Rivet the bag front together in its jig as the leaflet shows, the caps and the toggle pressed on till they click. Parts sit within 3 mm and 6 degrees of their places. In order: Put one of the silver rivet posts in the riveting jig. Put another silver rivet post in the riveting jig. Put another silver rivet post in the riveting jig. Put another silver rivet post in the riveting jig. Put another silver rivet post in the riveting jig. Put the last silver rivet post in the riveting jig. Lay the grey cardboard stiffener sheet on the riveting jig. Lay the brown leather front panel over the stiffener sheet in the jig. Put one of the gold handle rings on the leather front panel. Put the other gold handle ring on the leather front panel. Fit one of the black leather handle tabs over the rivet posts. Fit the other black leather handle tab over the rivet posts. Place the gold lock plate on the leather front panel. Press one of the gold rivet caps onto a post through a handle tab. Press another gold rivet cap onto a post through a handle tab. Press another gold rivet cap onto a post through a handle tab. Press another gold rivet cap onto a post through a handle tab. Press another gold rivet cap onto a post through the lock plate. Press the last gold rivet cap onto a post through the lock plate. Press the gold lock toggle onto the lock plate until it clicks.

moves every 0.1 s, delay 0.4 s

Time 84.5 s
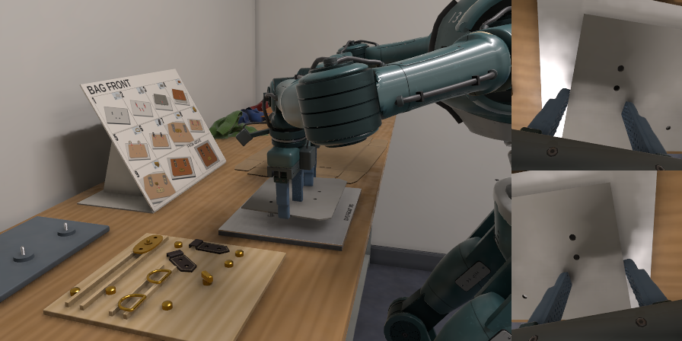C516 R527583506500600491520509598068e563520576 L515582465505599510540489591067e521520385

hold
R499500495498500500500 L501500506502501499500
R499502495 L501501506
R500503495497500500500 L502502505
R500503495 L502503505
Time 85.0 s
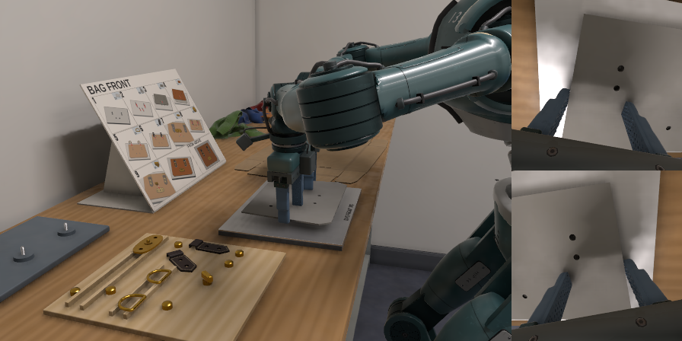C516 R527584506500600491520509598068e564521576 L515584465505599510540489591067e522521385

R499503495 L502504505
R498504495 L502505505
R499505495 L502505505
R499504495 L502504505
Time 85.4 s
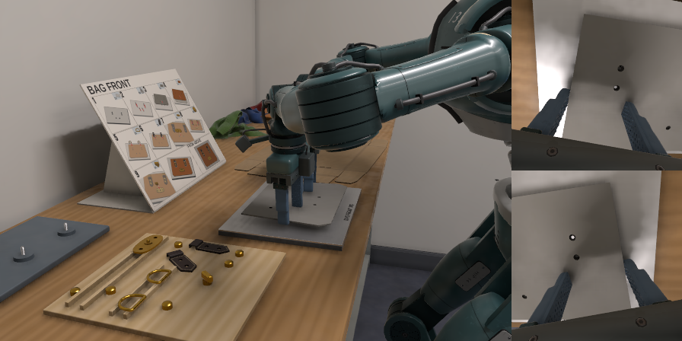C516 R528585506500599490520510597067e564521576 L515585465506599509540489591067e521521385

hold
R499500494
hold
hold
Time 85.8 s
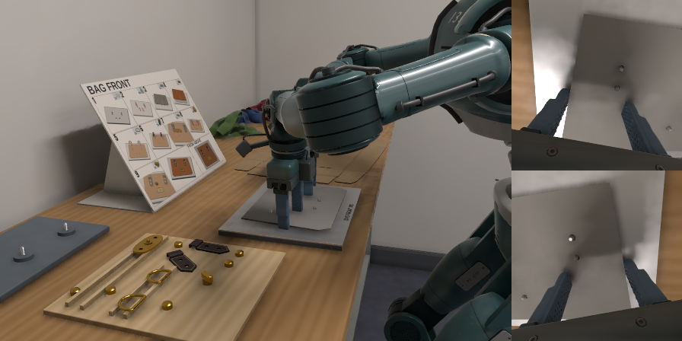C516 R528588506501599490520510597067e564523576 L515587465506599509540489591067e522522385

R499500495498500501524 L501500505502501499525
hold
hold
R500501500 L499501501501500500500
L499502499
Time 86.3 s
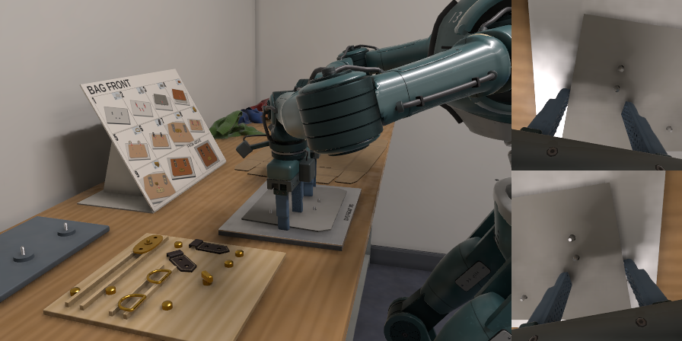C516 R528588506500600490521509597068e564523576 L515587465505599509540489591067e522523386

hold
R500497501 L499497499
R500488501 L499488499
R500477501 L500478500
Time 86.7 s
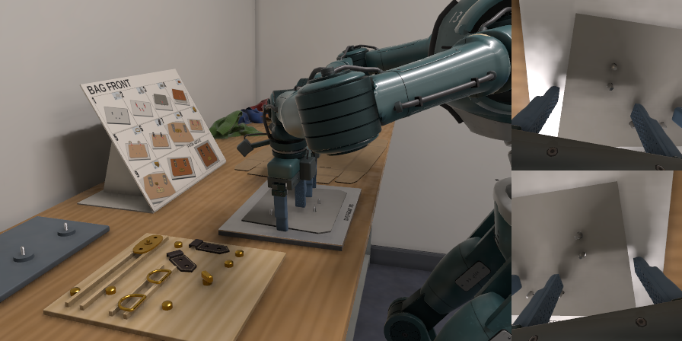C516 R527587504499599489520511597091e563523575 L516587466506599511541488590092e521523386

R500471501 L500473500
R497470506 L497472505e496486503
R493472516500500501500 L493473511500499500500e493486510
R490479524 L490479517500499501500
R488490527500501501500 L488489520
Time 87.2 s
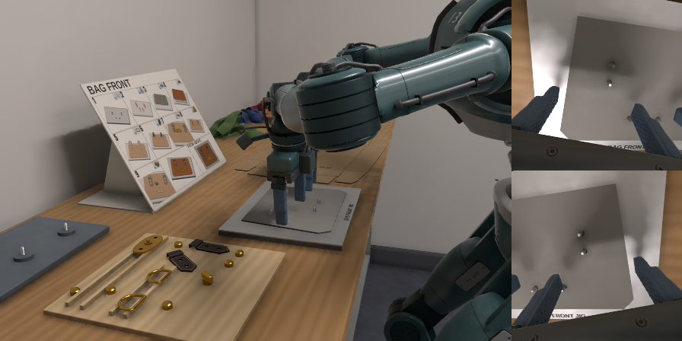C516 R527582505499599489520511597092e563521576 L516582466506599511541487590092e521521385

R488498525 L488496519
R491500519 L490500515
R494500513 L494500510
hold
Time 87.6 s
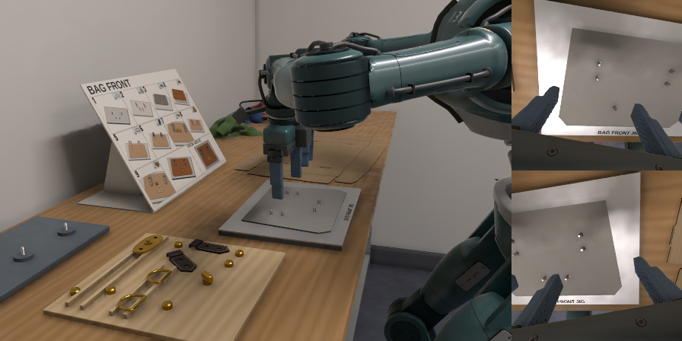C516 R525571510498599488520512597092e566514580 L513571470505599511540488591092e519516389

hold
hold
hold
B500498500
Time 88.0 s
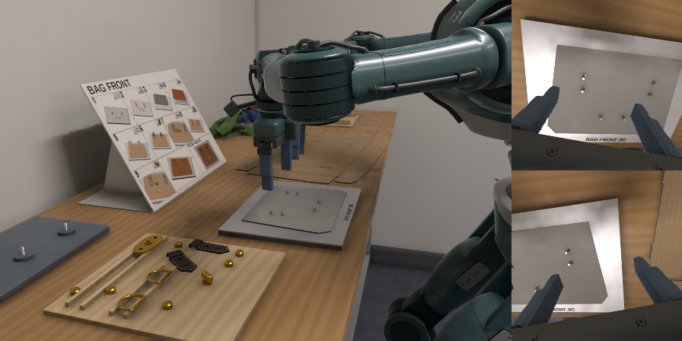C516 R521570519498599488521512597092e569514584 L509570477505599511540488591092e516516396

B500496500
B500494499
L500500501 B501492499
B501490499
B501489499
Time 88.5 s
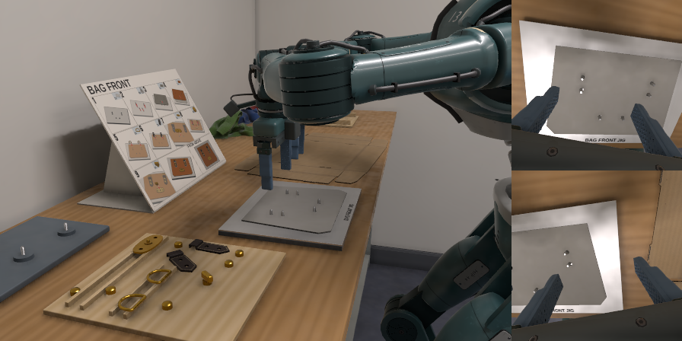C516 R521570519498599488521512597092e569514584 L509570477505599511540488591092e516516396

B500487499
B500485499
B501483498
B501481498
